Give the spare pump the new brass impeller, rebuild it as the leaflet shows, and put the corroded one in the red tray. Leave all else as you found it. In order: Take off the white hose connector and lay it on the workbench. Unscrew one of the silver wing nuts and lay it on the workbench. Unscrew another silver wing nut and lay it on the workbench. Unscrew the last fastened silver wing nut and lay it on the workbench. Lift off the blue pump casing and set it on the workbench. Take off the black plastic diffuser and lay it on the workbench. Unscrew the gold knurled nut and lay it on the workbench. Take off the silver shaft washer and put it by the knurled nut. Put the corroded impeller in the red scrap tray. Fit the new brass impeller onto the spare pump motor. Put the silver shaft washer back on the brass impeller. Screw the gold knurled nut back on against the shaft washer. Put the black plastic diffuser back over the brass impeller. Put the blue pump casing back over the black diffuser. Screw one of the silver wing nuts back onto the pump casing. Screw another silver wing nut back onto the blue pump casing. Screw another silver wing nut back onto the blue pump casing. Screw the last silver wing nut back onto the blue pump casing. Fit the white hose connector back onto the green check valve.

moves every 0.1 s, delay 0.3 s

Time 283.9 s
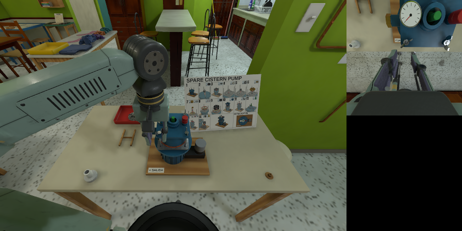C543 R490585317500600500600500501034e420542262 E500543

R493502512501474500487
R493506503501479500500
R497509500501491500500
R499507500500497500500
R500502500500499500486
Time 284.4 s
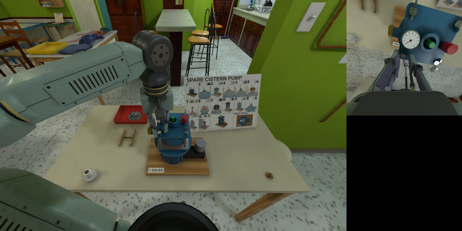C543 R489586326500600500596500528021e422540267 E500543

hold
hold
hold
hold
hold
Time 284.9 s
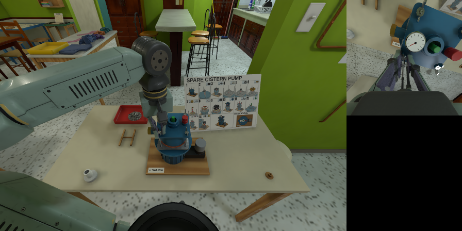C543 R488588326500600500595500530012e422541266 E500543

hold
hold
R500500500500513500500e498505503
R500500500500526500500
R500500500500530500500
